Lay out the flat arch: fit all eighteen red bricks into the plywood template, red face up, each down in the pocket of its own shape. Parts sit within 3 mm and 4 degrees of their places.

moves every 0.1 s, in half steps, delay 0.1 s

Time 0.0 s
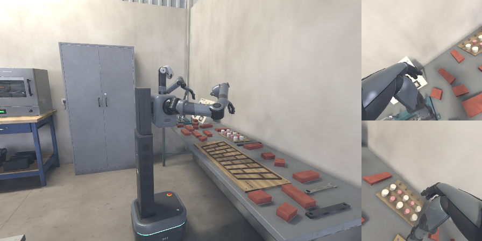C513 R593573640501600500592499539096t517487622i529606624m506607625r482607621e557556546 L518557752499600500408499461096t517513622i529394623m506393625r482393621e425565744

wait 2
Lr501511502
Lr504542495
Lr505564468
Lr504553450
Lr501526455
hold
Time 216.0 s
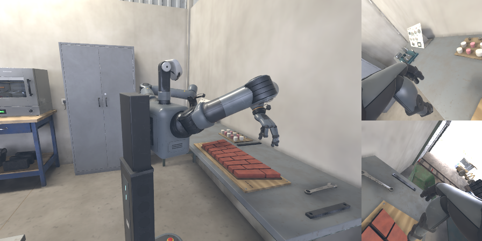C513 R609578473501600499525499403091t517493624i528600625m506601625r487540566e572514419 L526575633500600500494500400064t516494623i527413625m506413625r487460567e431527601

done
